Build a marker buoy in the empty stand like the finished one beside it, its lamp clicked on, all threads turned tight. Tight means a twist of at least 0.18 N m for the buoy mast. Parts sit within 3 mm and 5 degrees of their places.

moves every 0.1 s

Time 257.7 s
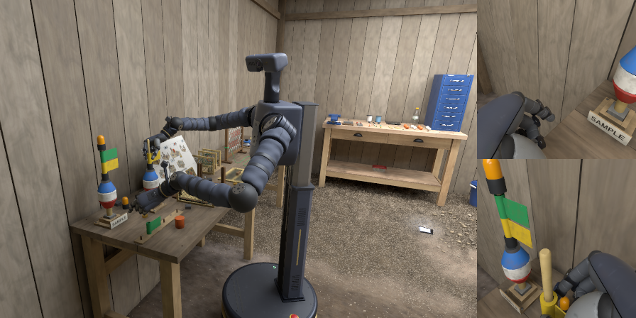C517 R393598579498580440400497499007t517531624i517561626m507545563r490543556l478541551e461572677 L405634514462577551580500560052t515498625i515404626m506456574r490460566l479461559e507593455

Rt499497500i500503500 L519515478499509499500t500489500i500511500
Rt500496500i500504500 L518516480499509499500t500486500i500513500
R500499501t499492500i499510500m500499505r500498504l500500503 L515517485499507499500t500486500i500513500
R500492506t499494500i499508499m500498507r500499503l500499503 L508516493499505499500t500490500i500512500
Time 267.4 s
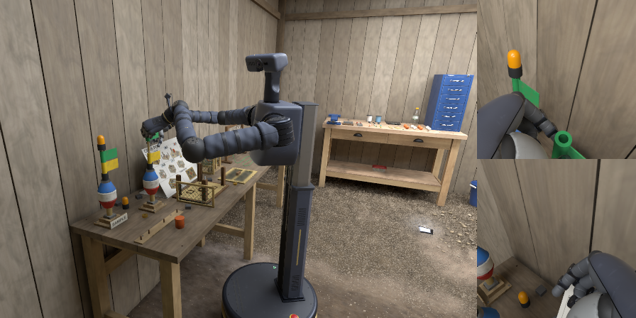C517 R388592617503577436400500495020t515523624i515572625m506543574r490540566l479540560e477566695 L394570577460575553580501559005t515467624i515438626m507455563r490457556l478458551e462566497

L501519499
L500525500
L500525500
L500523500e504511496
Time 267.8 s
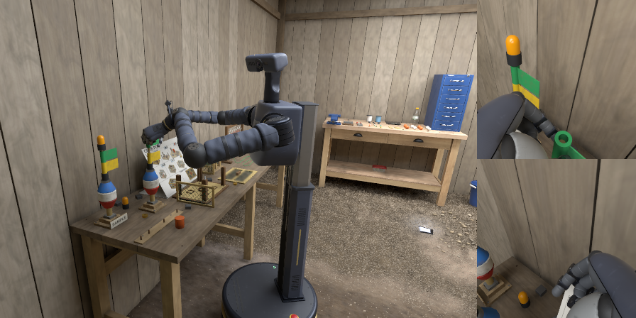C517 R388592617503577436400500495020t515523624i515572625m506543574r490540566l479540560e477566695 L394580577460575553580501559005t515467624i515438626m507455563r490457556l478458551e463572497

L500518499e503507497
L500512500e502505498
L501507500
L500503500
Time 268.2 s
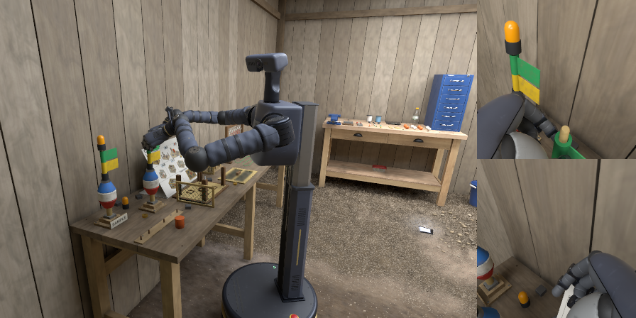C517 R388592617503577436400500495020t515523624i515572625m506543574r490540566l479540560e477566695 L394586577460575553580501559005t515467624i515438626m507455563r490457556l478458551e464574496

L500501500
hold
hold
R495498491t500496500i500504500 Lt500495499i501506499
R490496482 Lt499500500i500501500
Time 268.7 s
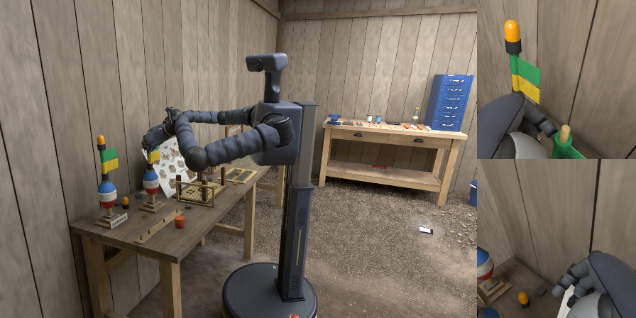C517 R387592616503577436400500495020t515522624i515572625m506544574r490540566l479540560e476566694 L394586577460575553580501559005t515467624i515438626m507455563r490457556l478458551e464574496

R485494474500501500500 Lt500502500i500499500
R482494469499502500500t500498500e477500480 Lt500503500i500497500
R478494462499503500500e473500474 Lt500504500i499496500
R475495457499504500500e469500467 L501499499t500508500i500492500m500500502r500501502l500501501
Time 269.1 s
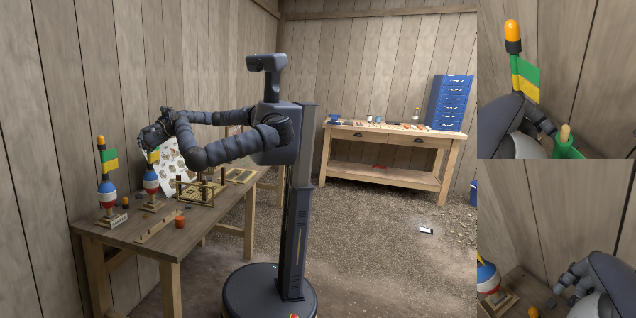C517 R380589603502576435400500497026t515519624i515575625m506544574r490540566l479540560e466566685 L394586577460575553580501559010t515470625i515435626m507455563r490457556l478458551e464574496

R473501454499505501500 L504492495i500494500m500503504r500504504l501503503
R472509455499506501500 L507484489m500500505r500501505l500501504
R475524462499507501500 L511476484m500500506r500501503l500501503
R479537471499507500500 L513470482m500500506r500499505l500500506
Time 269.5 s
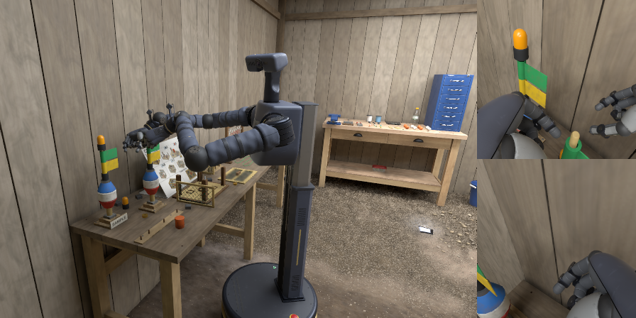C517 R368594585497575434400500505026t515518624i515576625m506544574r490540566l479540560e455569669 L397580573460575553580501559019t515477625i515429626m507456568r490459560l478460554e465572492

R485549485499507500500 L514462482500503500500m500500506e502481481
R491554497499507501500 L513456482500506499500m500500502
R495555504499506501500 L512450482499509499500m499500502r500500502
R497552505499505500500 L511448483499512499500
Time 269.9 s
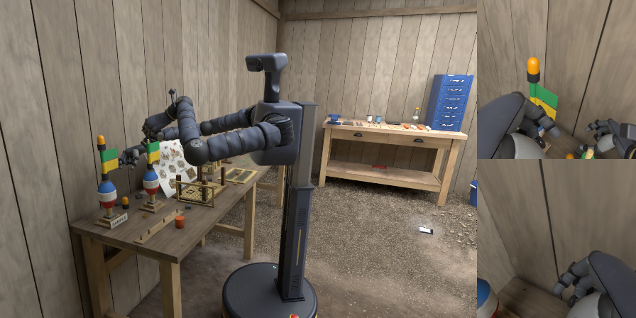C517 R363615581490574434401500514026t515518624i515576625m506544574r490540566l479540560e454578662 L403562565465575556585500553019t515477625i515428626m507456573r490459564l478461559e466564485

R498548504499504500500 L511448482499515500500r500501501e506474480
R498543503499503501500 L511450481499516500500m500500501r500501501
R498536501500502501500 L514456478499514499500
R498530501500502500500 L516464475500511499500
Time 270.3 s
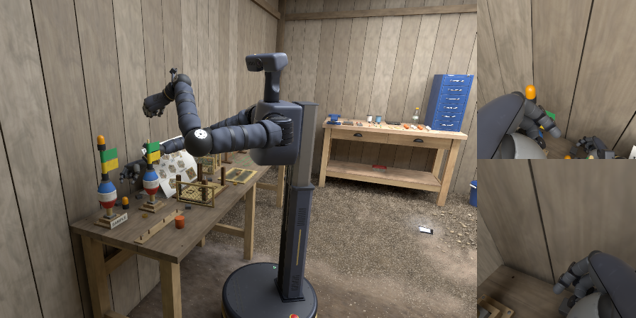C517 R362634582487573433402500519026t515518624i515576625m506544574r490540566l479540560e456587658 L409541557478577561594500534019t515477625i515428626m506457574r490460566l478460559e469553477

R498523499 L517474474500508500500
R499517497500501500500 L518483474500507500500
R499509497 L516491476500505499500
L513496480500503499500
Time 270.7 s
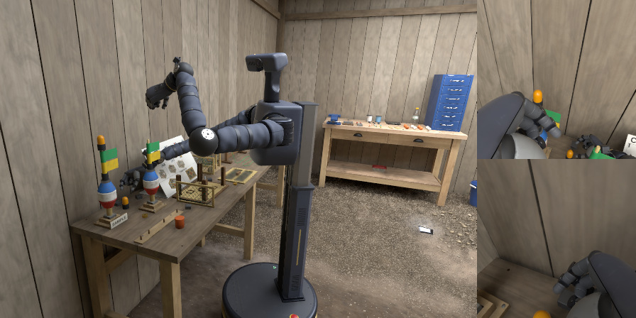C517 R362641581486573433402500520026t515518624i515576625m506544574r490540566l479540560e456590654 L416533547485577563597500524019t515477625i515428626m506457574r490460566l478460559e474552469

L508498489
hold
hold
hold
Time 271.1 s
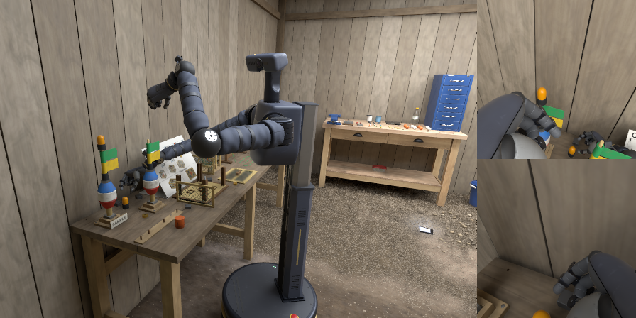C517 R361641581486573433402500520026t515518624i515576625m506544574r490540566l479540560e456590654 L418532544486577563597500523019t515477625i515428626m506457574r490460566l478460559e476552467

R500508497
R500516493
R499521491
R498521492
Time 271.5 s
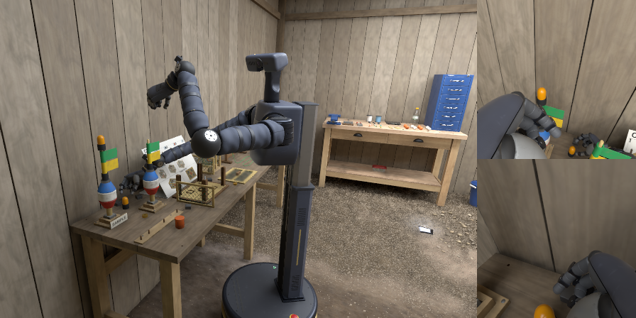C517 R361647579486573433402500520026t515518624i515576625m506544574r490540566l479540560e456592650 L418532544486577563597500523019t515477625i515428626m506457574r490460566l478460559e476552467

R499519493
R499515494
R499510496500501500500
R499507497
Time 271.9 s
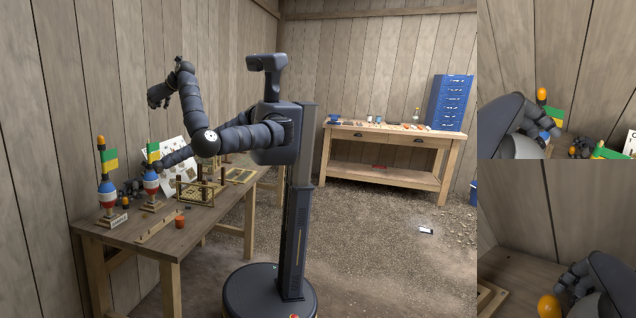C517 R361654576486573433402500520026t515518624i515576625m506544574r490540566l479540560e456594644 L418532544486577563597500523019t515477625i515428626m506457574r490460566l478460559e476552467

hold
hold
hold
R501499500t500504500i500496500
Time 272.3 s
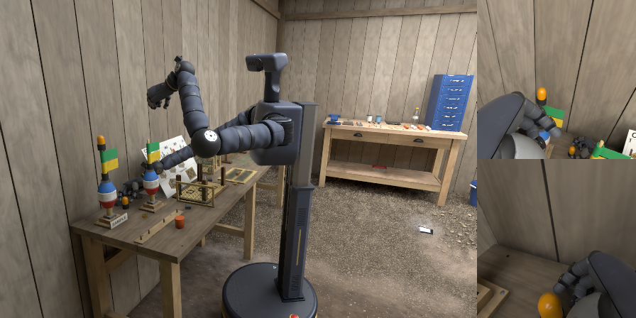C517 R361654576486573433402500521026t515518624i515575625m506544574r490540566l479540560e456594643 L418532544486577563597500523019t515477625i515428626m506457574r490460566l478460559e476552467

Rt500505500
Rt500505500i500495500
Rt500504500i500495500
Rt500504500
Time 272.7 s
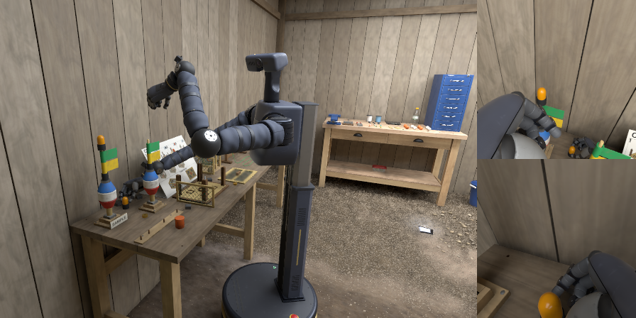C517 R361654576486573433402500521017t515524624i516570625m506544574r490540566l479540560e456594643 L418532544486577563597500523019t515477625i515428626m506457574r490460566l478460559e476552467

Ri500495500
Rt500504500i500495500
Rt500504500
Rt499500500i500499500
R500498499t501512497i502487496m500500499r500500499l500500499
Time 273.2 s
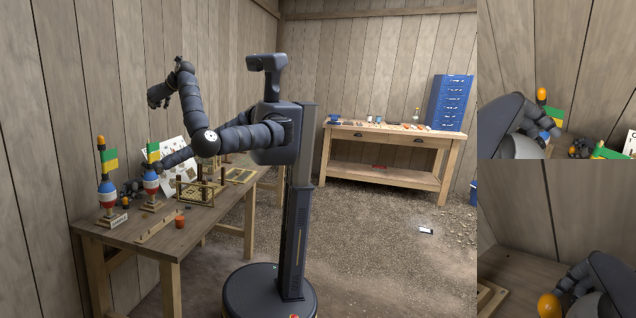C517 R361654576486573433402500521013t515527625i516567626m506544574r490540566l479540560e456594643 L418532544486577563597500523019t515477625i515428626m506457574r490460566l478460559e476552467

R500493500t502525491i503475490m500500497r500500497l500500497
R500486500t504534486i505467485
R500478501500499500500m500500497r500500497
R499470501t504533486i506468485m500500497r500500497l501501498
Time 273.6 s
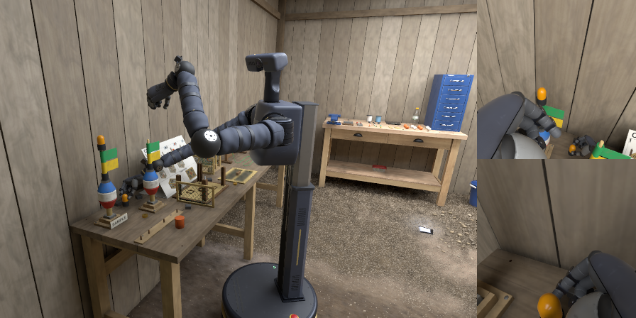C517 R361649576486573433402500520010t515529624i516565625m506544571r490540563l479540557e456593646 L418532544486577563597500523019t515477625i515428626m506457574r490460566l478460559e476552467

R497462502500499500500m500500497l501501498
R496456503500499500500i505467485m500500497r500500497l501501498
R495450504500498500500m500500497r500500497l500500498
R494446504
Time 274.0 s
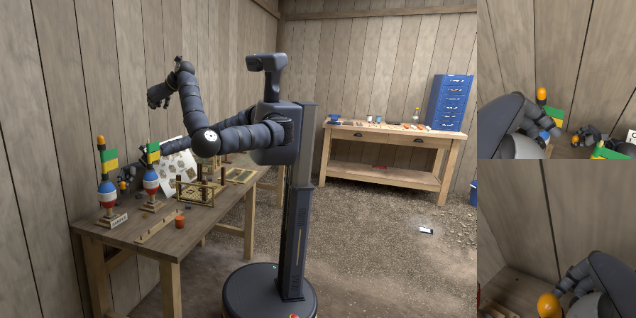C517 R359631577487573433402500519010t515529624i516565625m506544568r490540560l479541554e453585653 L418532544486577563597500523019t515477625i515428626m506457574r490460566l478460559e476552467

R493444504500497500500m500500497r500501497l500500498
R494444504500497500500
R496444505500497500500m500500497l500501498
R499444506499496500500
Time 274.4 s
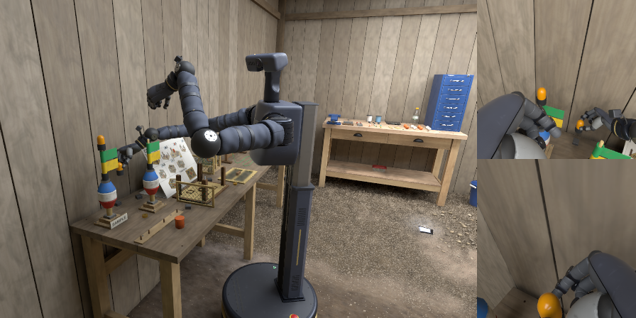C517 R357607579490573433401500515010t515529624i516565625m506544564r491541557l479541552e450574657 L418532544486577563597500523019t515477625i515428626m506457574r490460566l478460559e476552467

R504444507499496500500m500501498r499501499
R509445508500496500500
R517448510500496500500
R525451511500497499500
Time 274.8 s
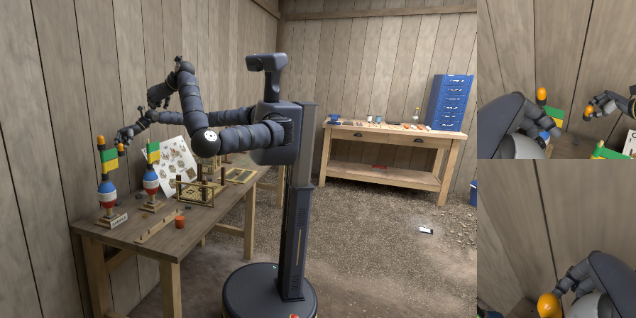C517 R360584583493573432400500509010t515529624i516565625m506545563r490542556l478542551e451564663 L418532544486577563597499523019t515477625i515428626m506457574r490460566l478460559e476552467

R533457512500497499500
R538462513500497500500
R541470512500497500500
R541474511
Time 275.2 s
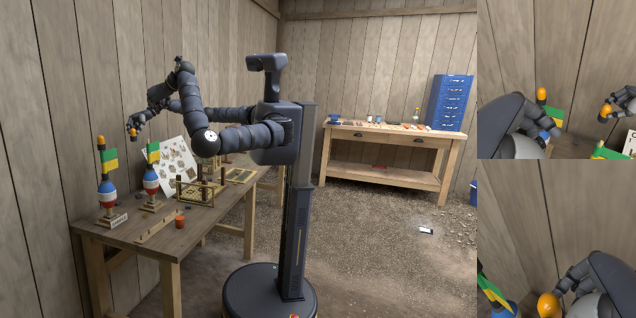C517 R376567588496573432400500506010t515529624i516565625m506545563r490542556l478542551e456558675 L418532544486577563597500523019t515477625i515428626m506457574r490460566l478460559e476552467

R538479508500498499500
R534483506
R529489502
R523494499499499500500
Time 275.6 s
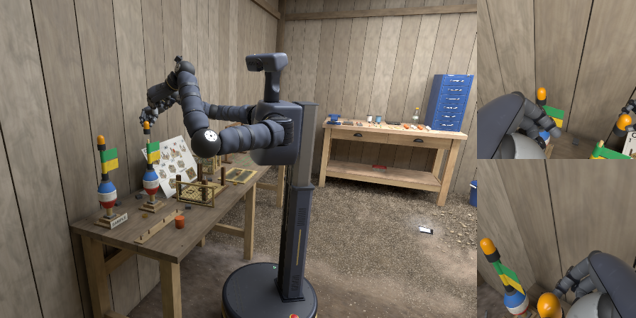C517 R391560591497573432400500504010t515529624i516565625m506545563r490542556l478542551e462555683 L418532544486577563597500523019t515477625i515428626m506457574r490460566l478460559e476552467

R514501495
R505506492
R501506493
hold
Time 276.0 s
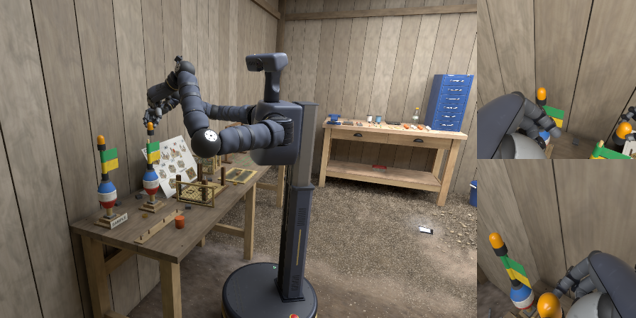C517 R394561589498573431400500504010t515529624i516565625m506545563r490542556l478542551e463556684 L418532544486577563597500523019t515477625i515428626m506457574r490460566l478460559e476552467

hold
hold
hold
hold
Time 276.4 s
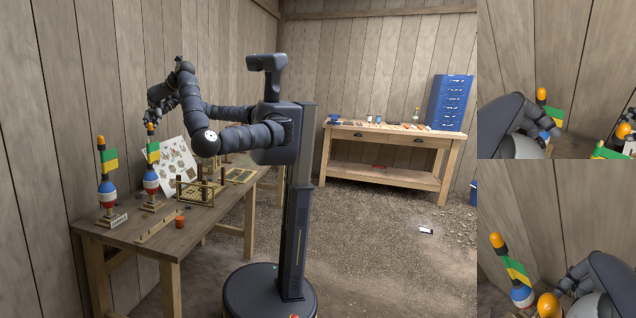C517 R394561589498573431400500504010t515529624i516565625m506545563r490542556l478542551e463556684 L418532544486577563597500523019t515477625i515428626m506457574r490460566l478460559e476552467

R499501494
R499503489
R499504485499500500500
R499503485498500500500
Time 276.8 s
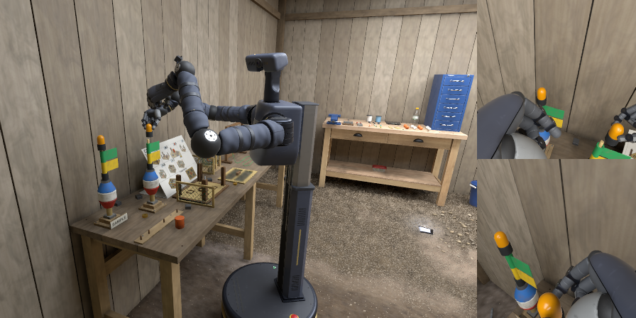C517 R394563584498572431400500503010t515529624i516565625m506545563r490542556l478542551e461556681 L418532544486577563597500523019t515477625i515428626m506457574r490460566l478460559e476552467

R499503487
R499502491
R500501494
R500501496
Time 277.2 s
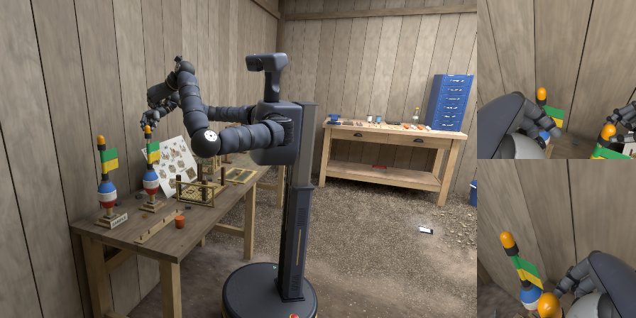C517 R394563580498571430400500503010t515529624i516565625m506545563r490542556l478542551e459557678 L418532544486577563597500523019t515477625i515428626m506457574r490460566l478460559e476552467

hold
R500500500
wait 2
R500500500
R500501500500501500500
R500503500
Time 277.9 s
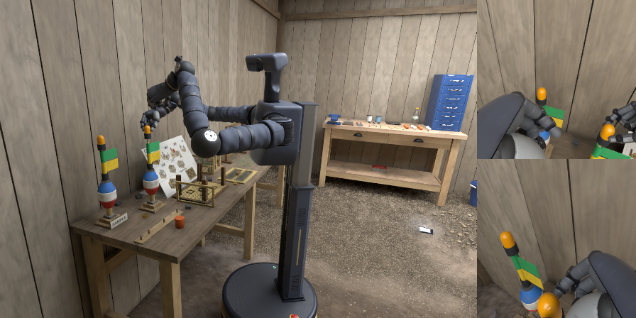C517 R394564580498571430400501504010t515529624i516565625m506545563r490542556l478542551e459557678 L418532544486577563597500523019t515477625i515428626m506457574r490460566l478460559e476552467

R501503500
R501504500
R500504500
R500504500
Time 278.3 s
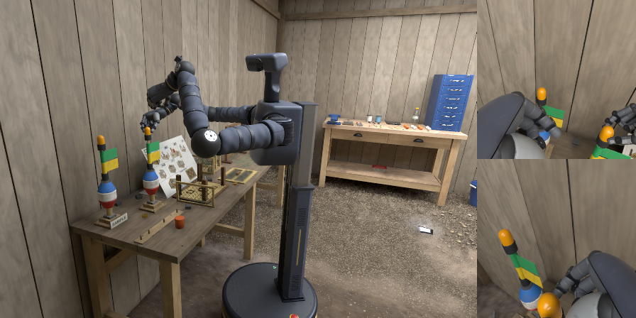C517 R394565580497571430400501504010t515529624i516565625m506545563r490542556l478542551e459558678 L418532544486577563597500523019t515477625i515428626m506457574r490460566l478460559e476552467

R500504500
hold
hold
hold
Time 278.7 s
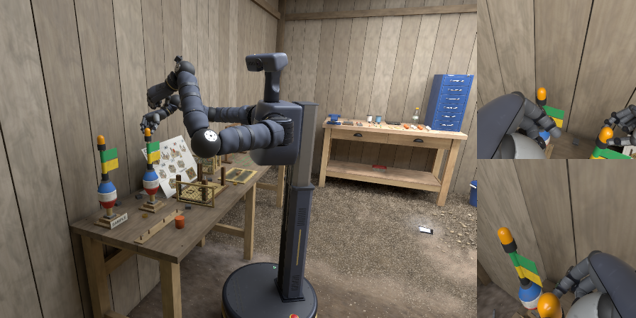C517 R394567580497571430400501504010t515529624i516565625m506545563r490542556l478542551e459559678 L418532544486577563597500523019t515477625i515428626m506457574r490460566l478460559e476552467

R500501500
R500503500
R500505500
R500505500500499500500
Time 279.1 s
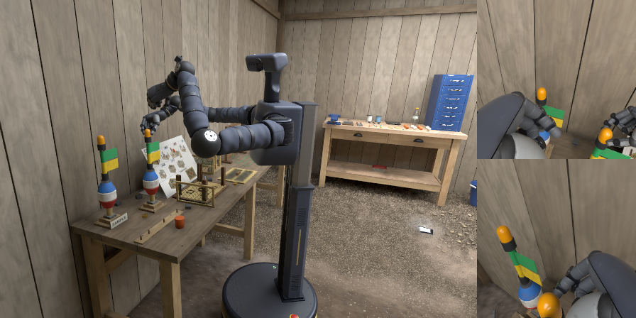C517 R394568580497571430400500504010t516529624i516565625m506545563r490542556l478542551e459559679 L418532544486577563597500523019t515477625i515428626m506457574r490460566l478460559e476552467

R501505500
R500507501
R500509500500500500500
R499511500
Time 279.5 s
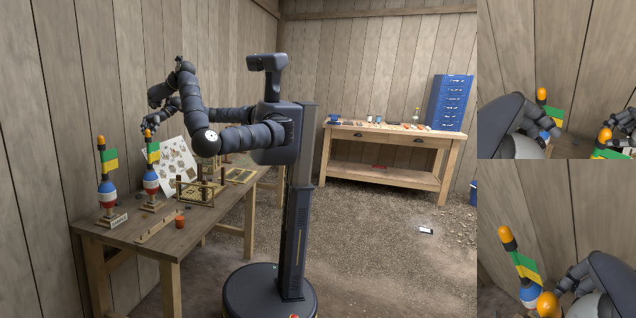C517 R394568580497571429400499503010t517529624i516565625m506545563r490542556l478542551e460560679 L419532544486577563597500523019t515477625i515428626m506457574r490460566l478460559e476552467

R499512500501500500500
R499514500
R500516499501499499500 L498501500
R499518499
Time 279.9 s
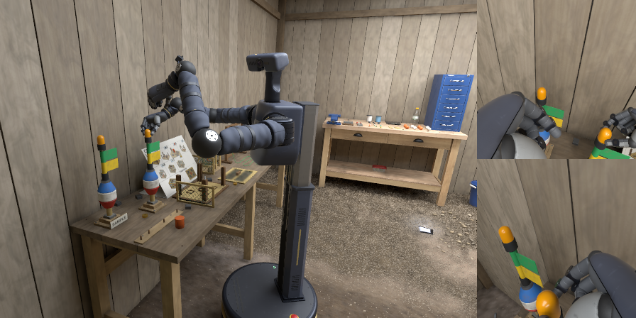C517 R394569580496570429400497503010t520530624i517565625m506545563r490542556l478542551e460561680 L419532544486577563597500523019t515477625i515428626m506457574r490460566l478460559e476552467

R498500500501500498500
hold
hold
hold
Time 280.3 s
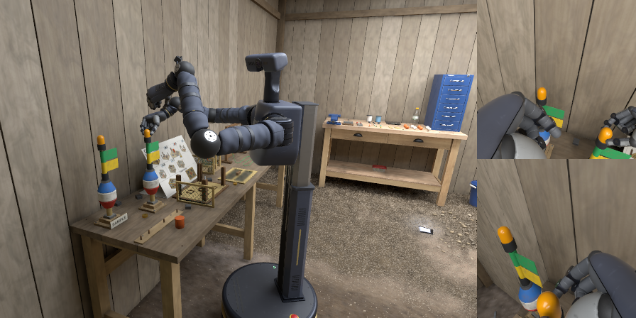C517 R393568580497571429400499503010t518530624i516565625m506545563r490542556l478542551e460560679 L418533544486577563597499523019t515477625i515428626m506457574r490460566l478460559e476552467

hold
hold
R500502499
Rt503532486r500501499
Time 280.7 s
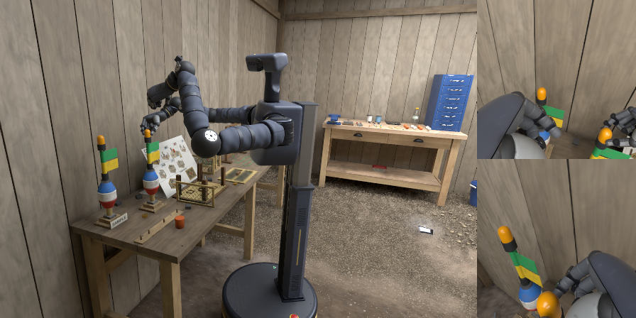C517 R393568580497571429400499503010t517530624i516565625m506545563r490542556l478542551e460560679 L418532544486577563597500523019t515477625i515428626m506457574r490460566l478460559e476552467

R501502499t501517494i502482494r500501500
Rt499500500i500499500r500499500
Rt500499500i500502500r500499500
R500502500501500499500t500498500i500503500
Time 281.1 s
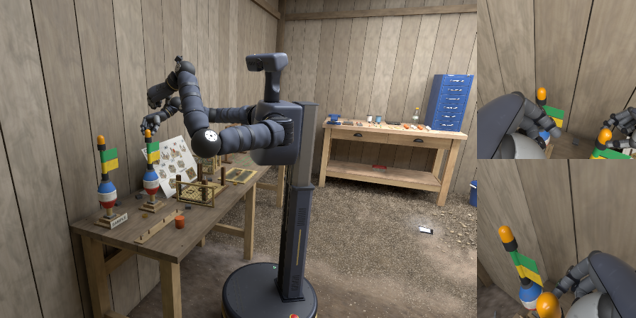C517 R394569580497571429400499503014t517527624i516567625m506545563r490541556l478542551e460560679 L419532544486577563597500523019t515477625i515428626m506457574r490460566l478460559e476552467

Rt500498500i500504500
Rt499491500i500508500m500499503r500499502l500499501
R500496503m500499507r500499504l500499504
R501489509t498494500i499504500m500498507r500499507l500499503
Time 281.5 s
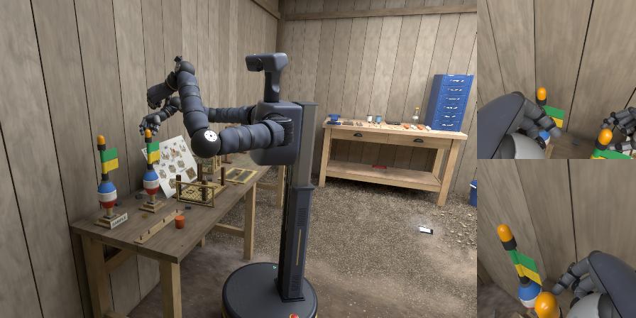C517 R394568581498571430400499503024t517519624i516575625m506544567r490540559l478540554e460560679 L418532544486577563597500523019t515477625i515428626m506457574r490460566l478460559e476552467

R501482516m500499507l501499506
R501477521t499500500m500500505r500500504
R500475528501499500500m500501504r500500502
R498477535502498500500r500500502l500500502
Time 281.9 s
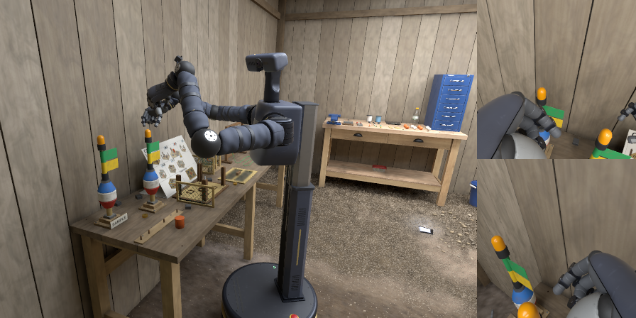C517 R394559591498572431400499502025t515519624i515575625m506543573r490540564l479540558e463556684 L418532544486577563597500523019t515477625i515428626m506457574r490460566l478460559e476552467

R494482540503497499500r500500502
R492487541504496499500
R492491538504496499500
R492494534503497499500
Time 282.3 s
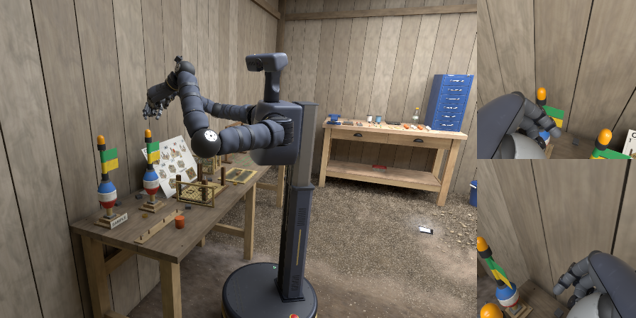C517 R390553608503576435400501497025t515519624i515575625m506544574r490540566l479540559e467553689 L418532544486577563597500523019t515477625i515428626m506457574r490460566l478460559e476552467

R493496530502498500500
R494497525502499500500
R496498517
R499499508
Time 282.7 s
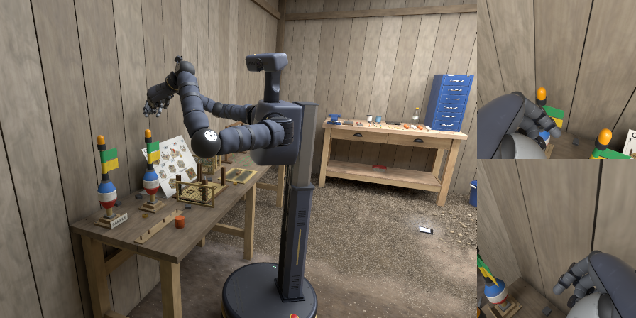C517 R388552617504577436400501495025t515519624i515575625m506544574r490540566l479540559e469553690 L418532544486577563597500523019t515477625i515428626m506457574r490460566l478460559e476552467

R500500501
R500500499500499500500
hold
hold
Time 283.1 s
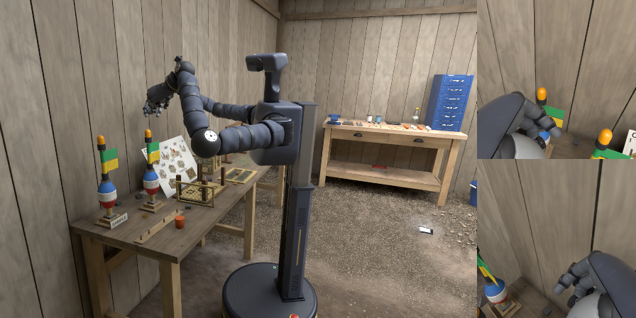C517 R388552617504577436400501495025t515519624i515575625m506544574r490540566l479540559e470553691 L418532544486577563597500523019t515477625i515428626m506457574r490460566l478460559e476552467

hold
hold
hold
hold
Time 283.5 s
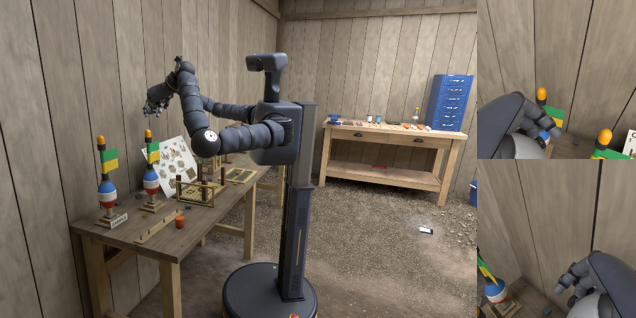C517 R388552617504577436400501495025t515519624i515575625m506544574r490540566l479540559e470553690 L418532544486577563597500523019t515477625i515428626m506457574r490460566l478460559e476552467

hold
hold
hold
hold
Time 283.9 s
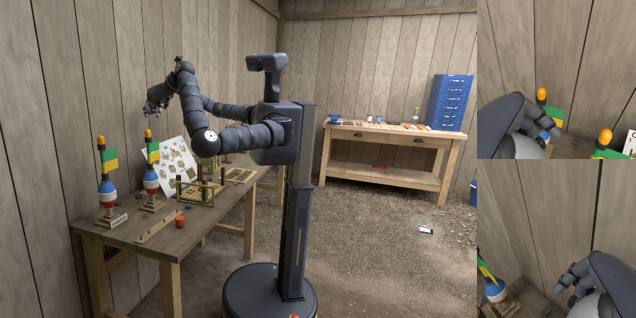C517 R388552617504577436400501495025t515519624i515575625m506544574r490540566l479540559e470553690 L418532544486577563597500523019t515477625i515428626m506457574r490460566l478460559e476552467

done
